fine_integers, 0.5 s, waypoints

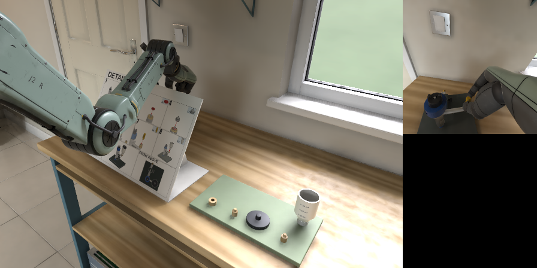R 750 354 167, 7 45 -89, 100 -8 4, 0, tips 20 42 148, 22 69 150, 8 54 76, -13 52 67. Camera 85 -442 565, 62 61 -49, 71 -71 2
74952,35438,16663,-20498,-19116,-5296,17,1971,4220,14818,2157,6886,15035,814,5407,7585,-1339,5162,6729

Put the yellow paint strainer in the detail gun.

74990,35433,16596,-20443,-19051,-5352,317,1947,4016,14834,2138,7091,15042,811,5420,7593,-1335,5074,6723
